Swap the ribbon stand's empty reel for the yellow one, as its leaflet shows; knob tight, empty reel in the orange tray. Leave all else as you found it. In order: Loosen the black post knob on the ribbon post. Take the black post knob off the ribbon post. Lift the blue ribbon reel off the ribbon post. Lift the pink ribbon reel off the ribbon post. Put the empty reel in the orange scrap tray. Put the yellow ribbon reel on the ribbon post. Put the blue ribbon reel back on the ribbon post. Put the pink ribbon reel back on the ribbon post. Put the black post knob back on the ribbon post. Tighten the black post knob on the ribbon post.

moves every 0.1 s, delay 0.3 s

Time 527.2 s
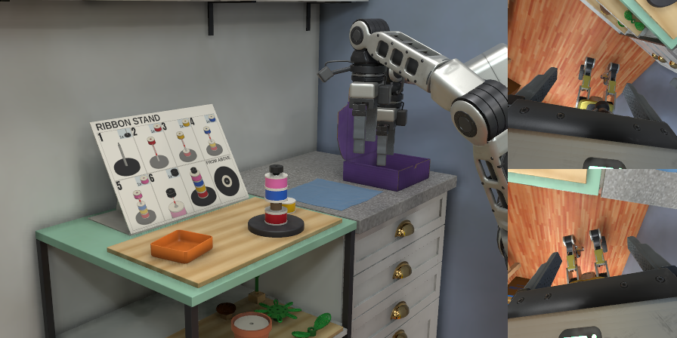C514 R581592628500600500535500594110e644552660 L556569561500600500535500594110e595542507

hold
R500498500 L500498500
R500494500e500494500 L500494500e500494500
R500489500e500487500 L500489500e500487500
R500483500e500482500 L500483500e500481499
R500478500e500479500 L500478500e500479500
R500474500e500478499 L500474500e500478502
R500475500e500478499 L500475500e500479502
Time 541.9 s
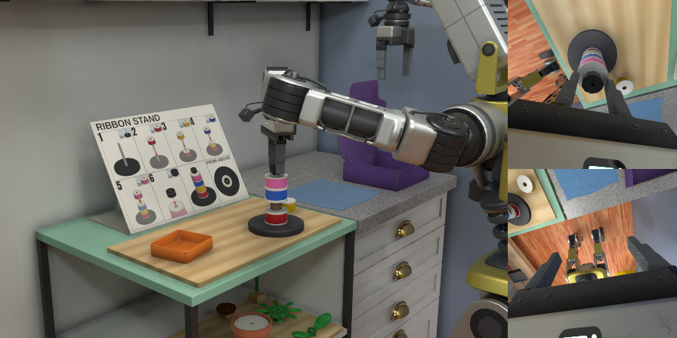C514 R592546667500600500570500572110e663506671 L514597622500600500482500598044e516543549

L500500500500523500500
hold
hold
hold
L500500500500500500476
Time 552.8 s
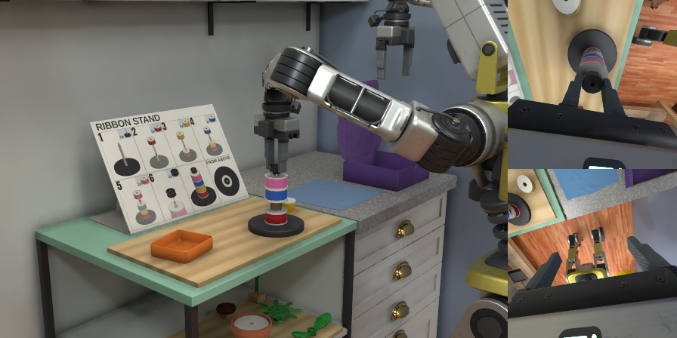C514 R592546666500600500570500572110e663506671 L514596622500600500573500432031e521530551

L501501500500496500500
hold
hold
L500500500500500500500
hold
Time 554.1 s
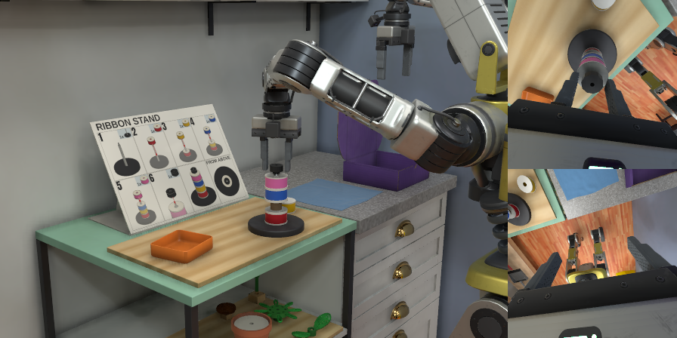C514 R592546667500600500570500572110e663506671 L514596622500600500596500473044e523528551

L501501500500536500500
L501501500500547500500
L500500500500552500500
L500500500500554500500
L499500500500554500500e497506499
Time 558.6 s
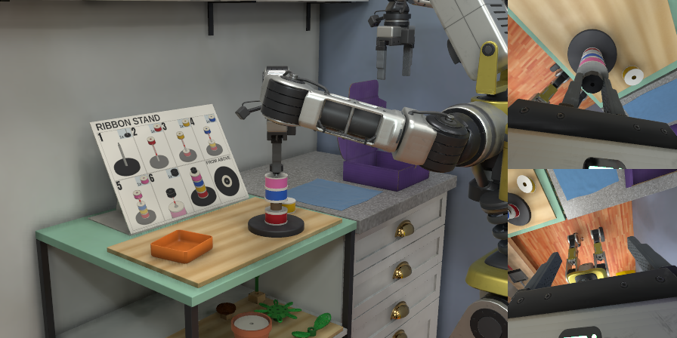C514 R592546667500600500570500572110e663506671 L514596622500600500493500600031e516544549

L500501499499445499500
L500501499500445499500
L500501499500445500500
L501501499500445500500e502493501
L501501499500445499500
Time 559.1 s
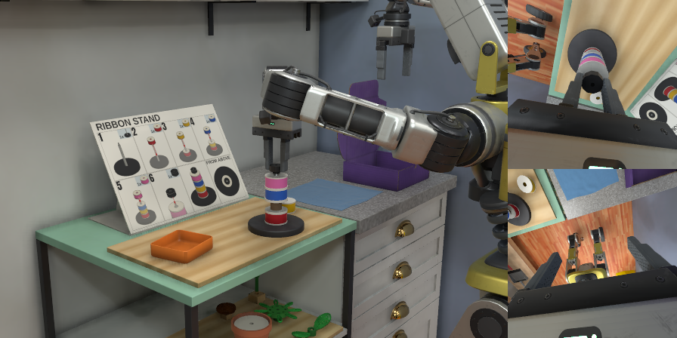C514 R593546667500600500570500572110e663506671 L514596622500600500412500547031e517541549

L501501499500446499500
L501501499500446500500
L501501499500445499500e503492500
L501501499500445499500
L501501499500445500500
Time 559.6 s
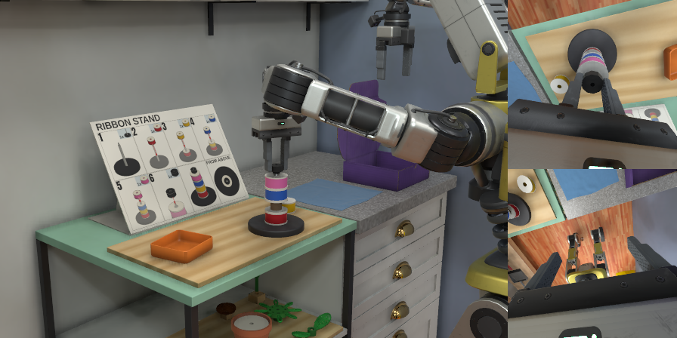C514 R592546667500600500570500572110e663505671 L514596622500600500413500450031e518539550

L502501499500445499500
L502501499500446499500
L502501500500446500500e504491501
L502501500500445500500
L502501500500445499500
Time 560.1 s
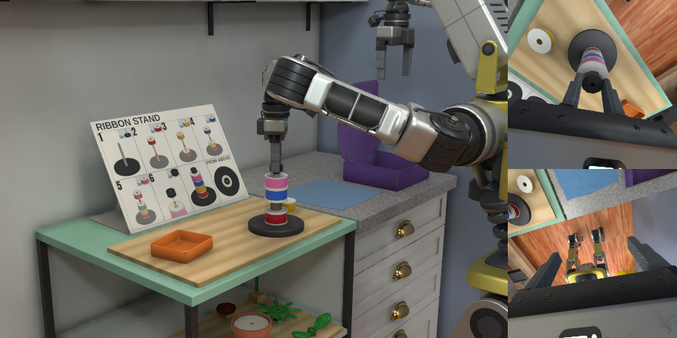C514 R592546667500600500570500572110e663505671 L514596622500600500487500401031e519535550

L502501500500446500500
L501501500500451500500e505491502
L501501500500458500500
L501501500500474500500
L501501500500490500500
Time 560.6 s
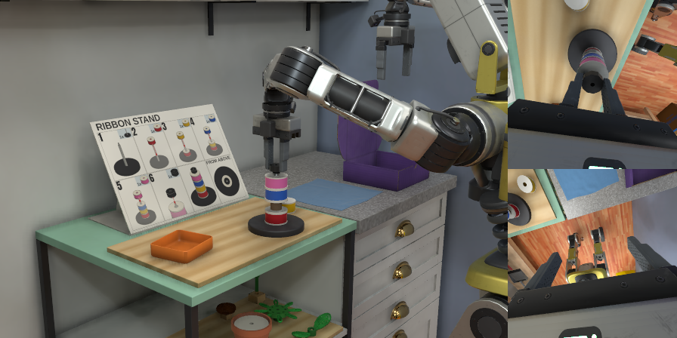C514 R592546667500600500570500572110e663505671 L514596622500600500583500444031e521531551

L501501500500498500500
hold
L501501500500501500513
hold
hold
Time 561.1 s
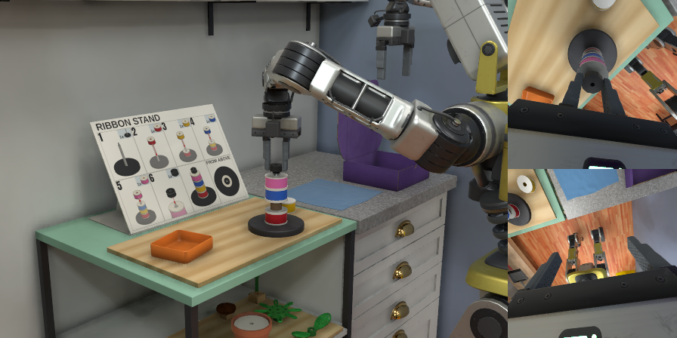C514 R592546667500600500570500572110e663506671 L514596622500600500596500473031e522528551

hold
hold
L500500501500513500500
L500500501500528500500
L500500500500541500500
L500500499500550500500
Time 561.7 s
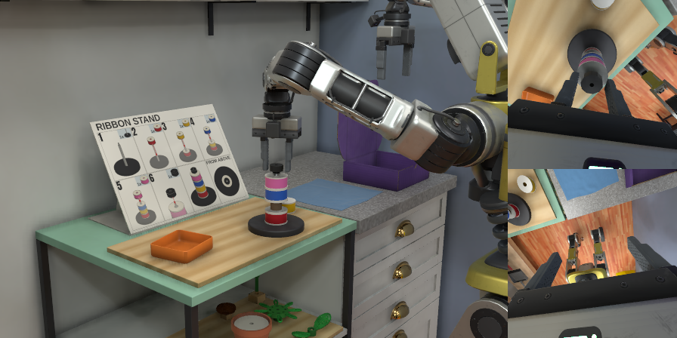C514 R592546667500600500570500572110e663506671 L514596622500600500595500470044e522529551

L500500499500554500500e497506498
L500500500500555500500
L500500501500555500500
L500501500500554500500
L499500500500554500500
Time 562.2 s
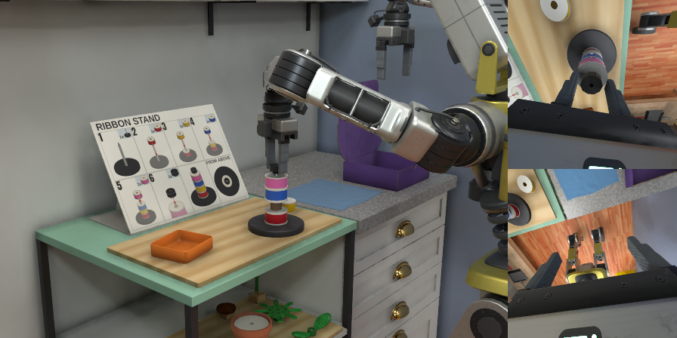C514 R592546667500600500570500572110e663506671 L514596621500600500541500409044e520532550

L500500500500555500500e497507499
L500500500500555500500
L500500500500555500500
L500500500500554500500e498505499
L500500500500554500500
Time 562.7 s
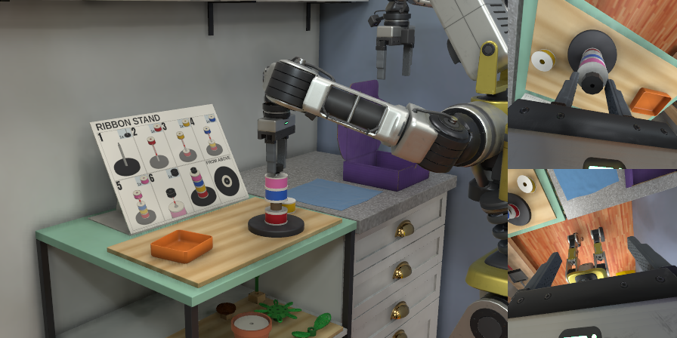C514 R592546667500600500570500572110e663506671 L514596622500600500444500417044e519537550

L500500500500555500500
L500501500500555500500
L500500500500554500500e499504500
L500500500500554500500
L500500500500555500500
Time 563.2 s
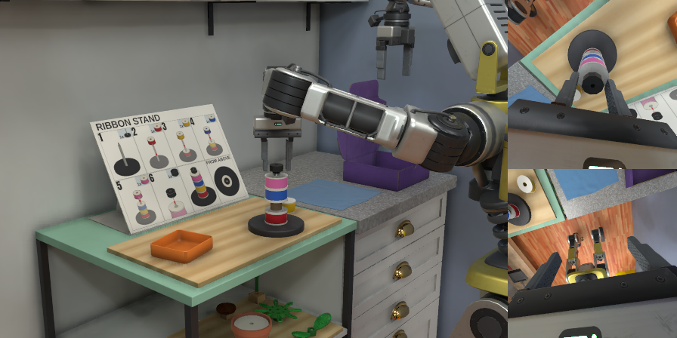C514 R592546667500600500570500572110e663505671 L514596622500600500400500503044e517540549

L500500500500555500500
L500500500500555500500e499503501
L500500500500555500500
L500500500500554500500
L500500500500554500500
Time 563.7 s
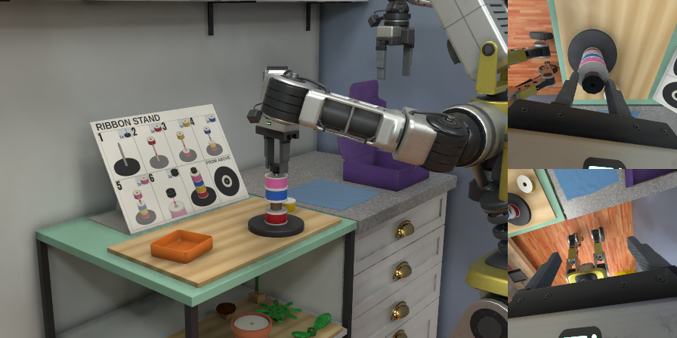C514 R592546667500600500570500572110e663506671 L514596622500600500450500587044e516543549

L500500500500549500500e499503501
L500500500499542500500
L500500500500526500500
L500500500500510500500
hold
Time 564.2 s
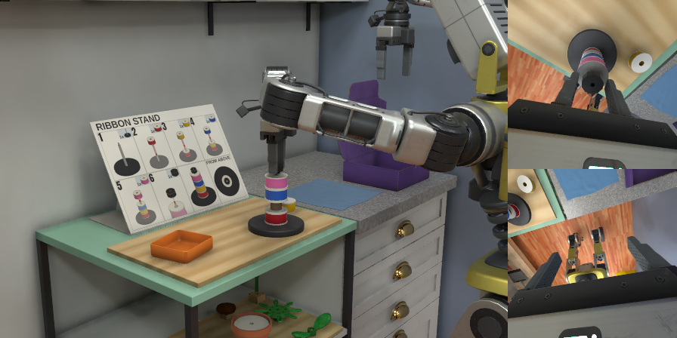C514 R592546667500600500570500572110e663505671 L514596622500600500542500591044e516545549

hold
L500500500500500500476
hold
hold
hold
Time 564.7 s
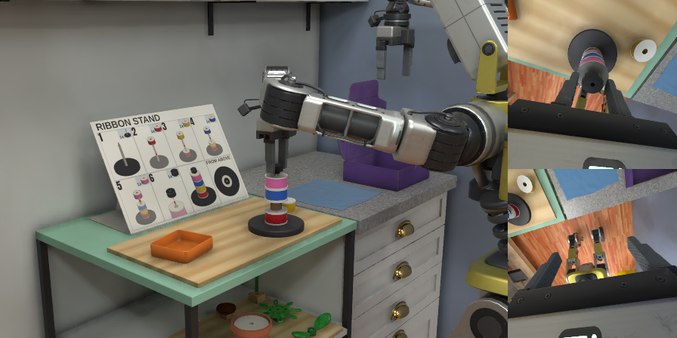C514 R592546667500600500570500572110e663505671 L514596622500600500556500583042e515546549

L500500500500499500500
L500500500500487500500
L500500500500472500500
L500500500500459500500e501496500
L500500500500450500500
L500500500500446500500
L500500500500445500500e502493500
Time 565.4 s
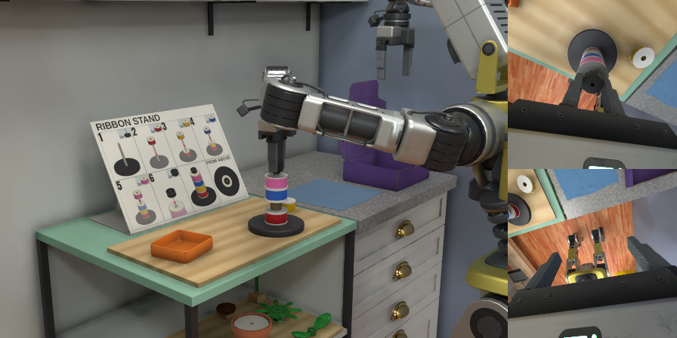C514 R592546667500600500570500572110e663505671 L514596622500600500538500592031e516546549

L500500500500445500500
L500500499500445500500
L500500499500446500500
L500500499500446500500e502493500
L500500499500445500500
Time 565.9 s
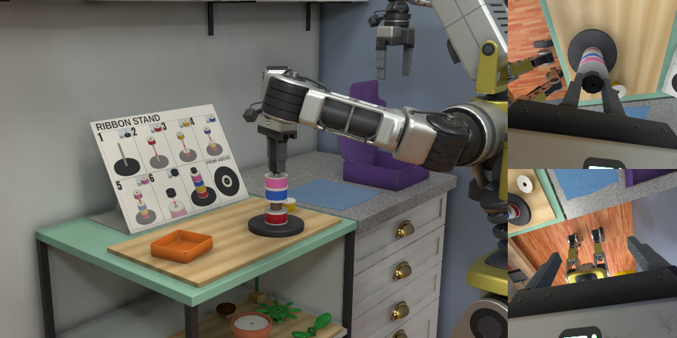C514 R592546667500600500570500572110e663506671 L514596622500600500445500584031e516543549

L500500499500445500500
L501500499500445500500
L501500499500445500500e503492500
L501500499500446500500
L501500499500446500500
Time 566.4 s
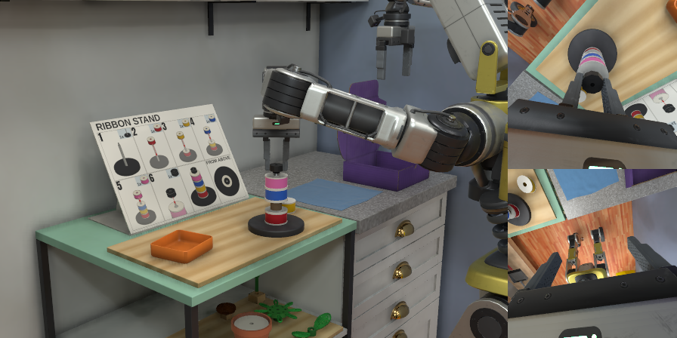C514 R592546667500600500570500572110e663505671 L514596622500600500400500498031e517540549

L501499499500445500500
L502499499500445500500e504490501
L502499499500445500500
L502499499500446500500
L502498499500446500500
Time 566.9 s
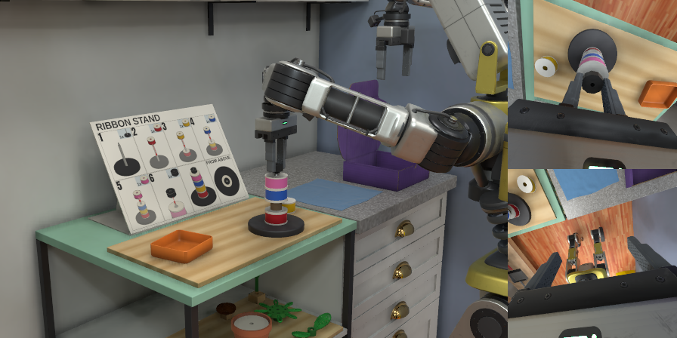C514 R592546667500600500570500572110e663506671 L514596622500600500449500414031e518537550

L502498500500445499500
L502498500500445499500e505489502
L502497500500446500500
L502497500500451500500
L501497500500458500500
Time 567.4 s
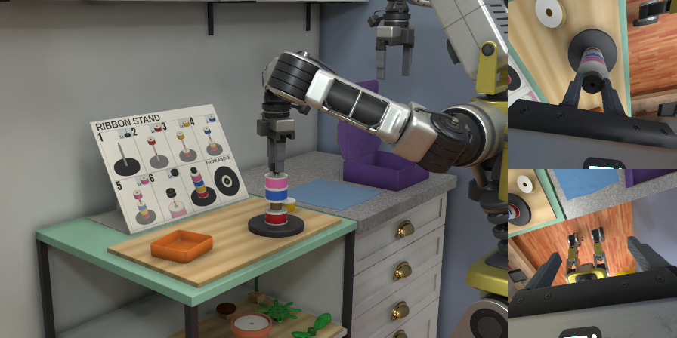C514 R592546667500600500570500572110e663506671 L514596622500600500546500411031e520533550

L501499500500474499500
L501500500500490499500
hold
hold
hold
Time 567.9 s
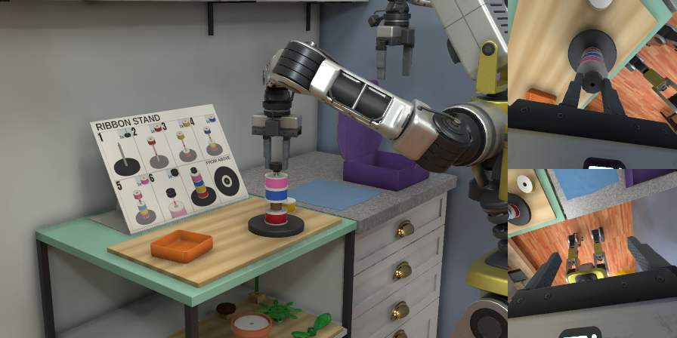C514 R592546667500600500570500572110e663505671 L514595622500600500596500471031e522528551

L500495500500501500500
L499489500500502500500
L494481501500503500500
L485477501500505500500
L473485501500506500500
L463497501499507500500
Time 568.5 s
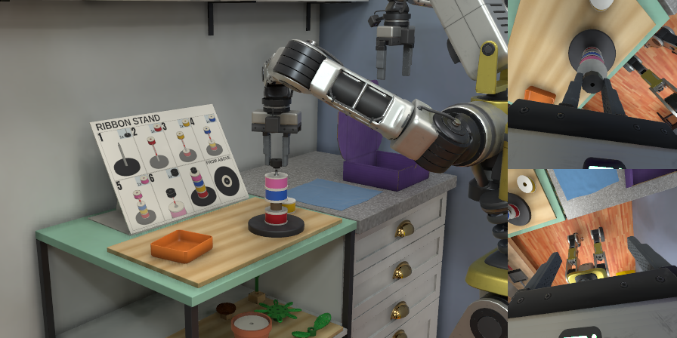C514 R592546667500600500570500572110e663505671 L514593622500600500596500471031e523528550

L453507502499507501500
L449514502500508501500
L454527501500509501500
L464539501500510501500
L478549501500509501500
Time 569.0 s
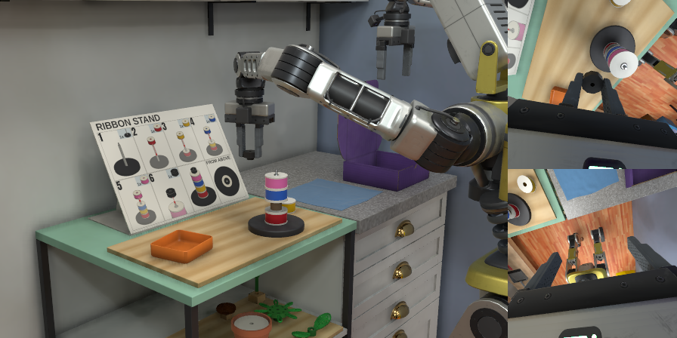C514 R592546667500600500570500572110e663505671 L495589622500600499591499459031e522530555

L490554501501509501500
L497555500501508500500
L500553500500507500500
L500543500500506500500
L500532500500505501500
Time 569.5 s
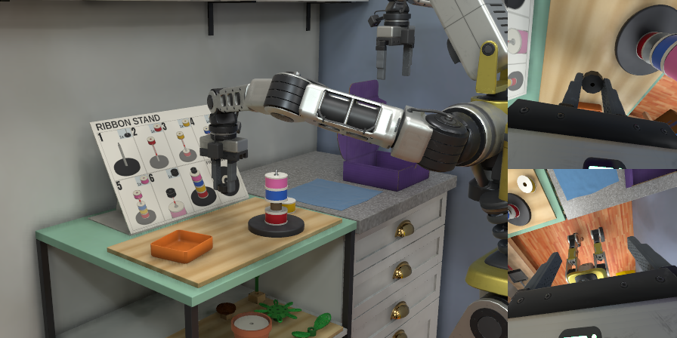C514 R592546667500600500570500572110e663505671 L482612623500600500583500444031e518544561

L500521500
L501515500
L500508500
hold
hold
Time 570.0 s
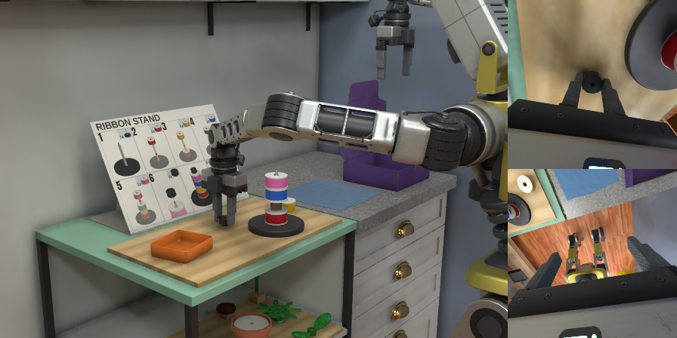C514 R592546667500600500570500572110e663505671 L482631623500600499578500438031e516554563

hold
L500500500
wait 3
L500501500500500500540
L500501500500500500540
L499500500500500500536
hold
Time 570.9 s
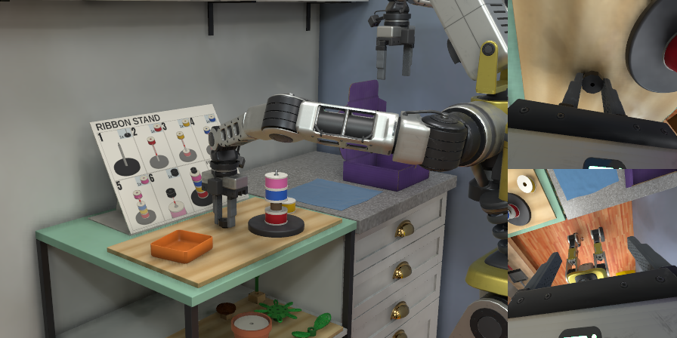C514 R592546667500600500570500572110e663505671 L482632623499600499578500438031e516555563

hold
hold
L501497500
L501488500500501500500
L500475500500502500500
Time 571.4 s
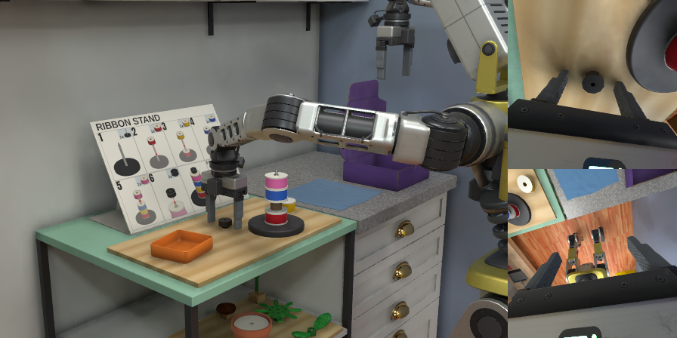C514 R592546667500600500570500572110e663505671 L482632623500600499578500438076e516555563

L500462500500503499500
L500452500500503499500
L500447501500503500500
L505448500500504500500
L515451500500504500500
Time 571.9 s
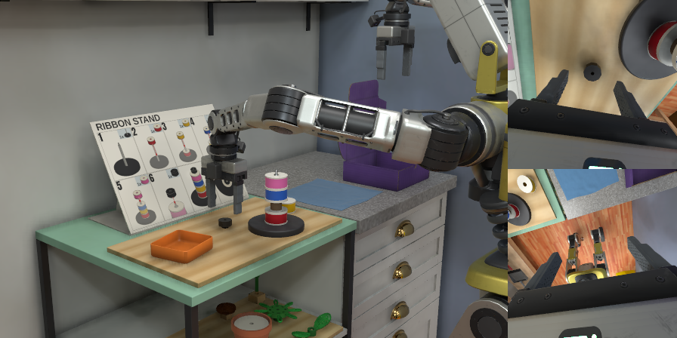C514 R592546667500600500570500572110e663505671 L482619623500600499576500435076e517550562

L527459499500504500500
L540473498500505500500
L548486498500505500500
L550495498500504499500e504485486
L545499498499503499500e504488491
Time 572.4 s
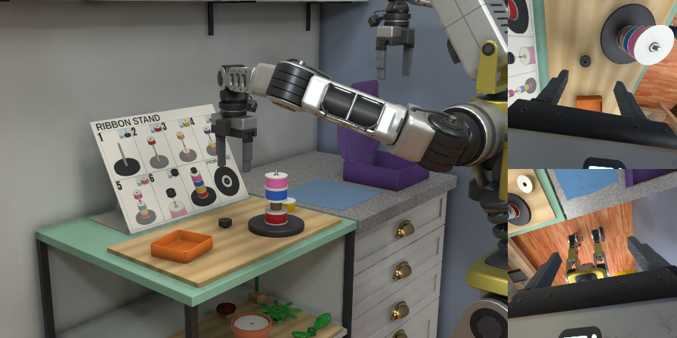C514 R592546667500600500570500572110e663505671 L490594623499600500571500430076e519538557

L534501499
L522501500500501499500
L510501500
hold
L500500500500500500500
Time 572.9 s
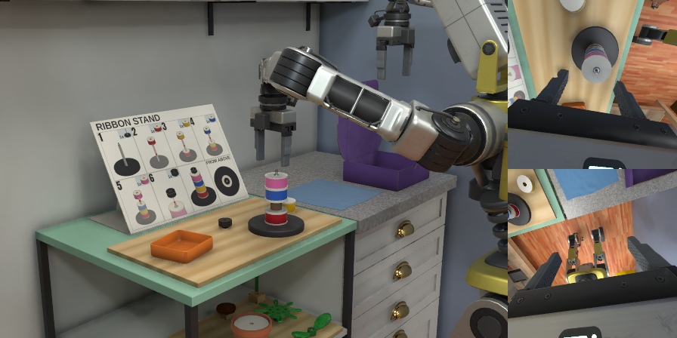C514 R593546667500600500570500572110e663505671 L513592622499600499567500426076e521531551

hold
L500503500
L500511500
L499520500
L499530499
L500535499
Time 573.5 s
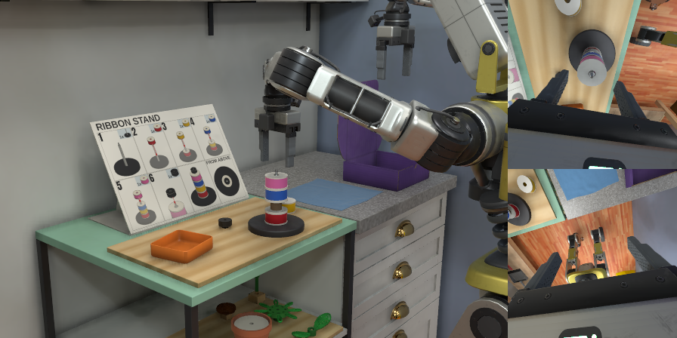C514 R592546667500600500570500572110e663505671 L514592622500600500567500426076e521531550

L501532500
L500525500
L500519500
L500514499
hold
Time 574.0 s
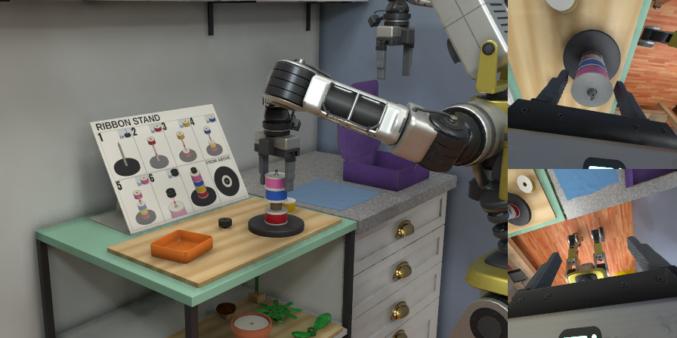C514 R592546667500600500570500572110e663505671 L514608622500600500567500426076e518537551

hold
hold
L500500500500500500470
hold
hold
hold
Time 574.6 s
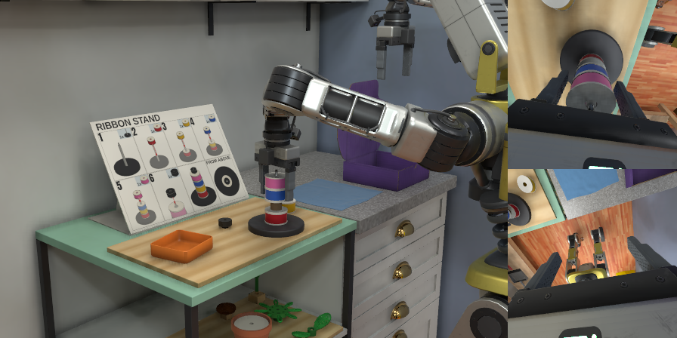C514 R592546667500600500570500572110e663505671 L514613621500600500567500426076e518539552

L500497500
L500490500500499500500
L500480500500498500500
L500470500500498500500
L500465500500497500500e506485497
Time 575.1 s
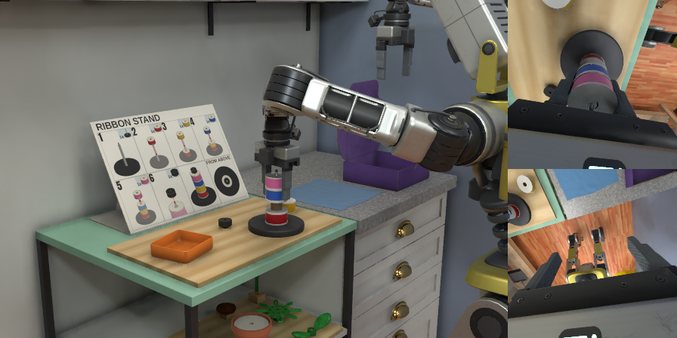C514 R592546667500600500570500572110e663505671 L514613621500600500567500426055e518539552

L500463500500497500500e507483498
L498464498500497500500
L495467494500497500500
L489476486500496500500
L482489477500496500500
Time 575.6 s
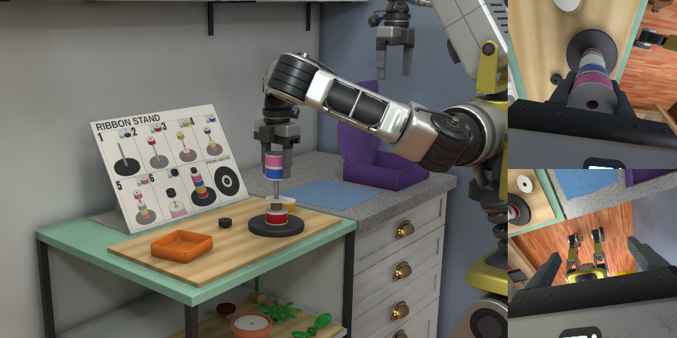C514 R592546667500600500570500572110e663505671 L514598621500600500570500429055e520533550

L476501468500496500500
L471509462499495500500
L471517461500495500500
L475530467500495500500
L482543476500494500500e494525483
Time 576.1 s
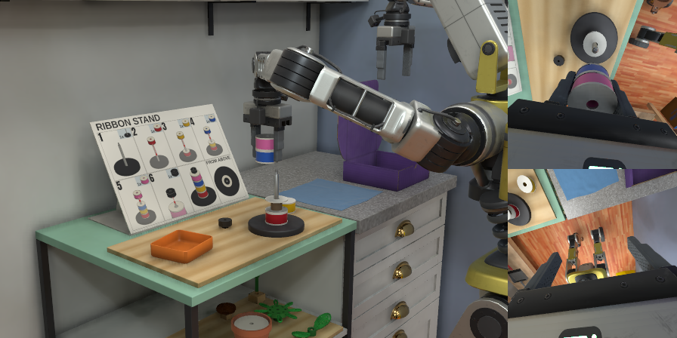C514 R592546667500600500570500572110e663505671 L507588612500600500575500434055e520531541

L490551488499494501500
L496554496500495501500
L500553499500496500500e494523501
L501548499500496500500e494523504
L500538500500496500500
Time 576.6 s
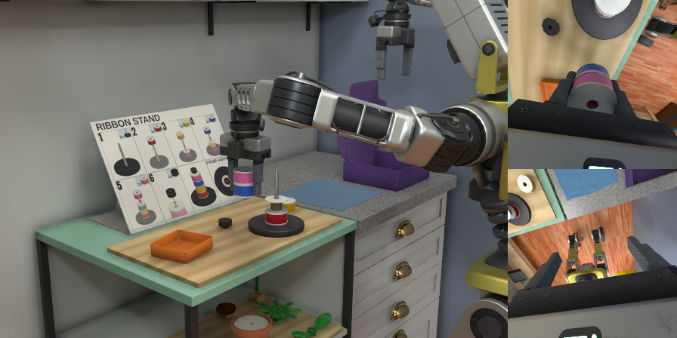C514 R592546667500600500570500572110e663505671 L496603597500600500581500441055e518542529

L500527501
L500518500
L500512500
L500505500
hold
